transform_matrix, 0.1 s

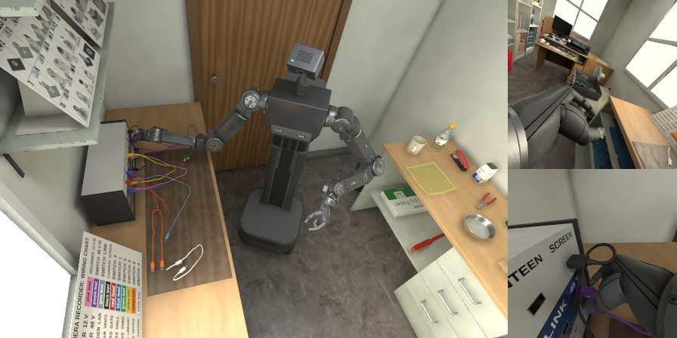R 240 -815 130, 32 -67 -67, -90 -43 -1, 13, tips 13 21 104, 13 56 105, 5 36 61, -8 35 54, -18 32 50. L 502 181 202, 56 -74 -37, -76 -64 11, 13, tips 13 -21 104, 13 -57 105, 5 -36 63, -8 -34 55, -18 -33 50. Base. Camera 1190 46 1282, -64 -12 -76, -28 96 8
right matrix: 0.282 -0.904 0.322 0.240 -0.610 -0.428 -0.667 -0.815 0.741 -0.009 -0.672 0.130; gripper: 0.013; thumb: 0.013 0.021 0.104; index: 0.013 0.056 0.105; middle: 0.005 0.036 0.061; ring: -0.008 0.035 0.054; little: -0.018 0.032 0.050
left matrix: 0.322 -0.761 0.563 0.502 -0.222 -0.639 -0.737 0.181 0.920 0.112 -0.375 0.202; gripper: 0.013; thumb: 0.013 -0.021 0.104; index: 0.013 -0.057 0.105; middle: 0.005 -0.036 0.063; ring: -0.008 -0.034 0.055; little: -0.018 -0.033 0.050
base: 0.000 0.000 0.000

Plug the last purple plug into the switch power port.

right matrix: 0.325 -0.876 0.356 0.232 -0.596 -0.482 -0.643 -0.802 0.735 -0.004 -0.678 0.127; thumb: 0.013 0.022 0.104; index: 0.013 0.057 0.106; middle: 0.005 0.036 0.062; little: -0.018 0.033 0.049
left matrix: 0.321 -0.761 0.563 0.502 -0.220 -0.638 -0.738 0.181 0.921 0.113 -0.373 0.202; middle: 0.005 -0.037 0.062; little: -0.018 -0.033 0.049
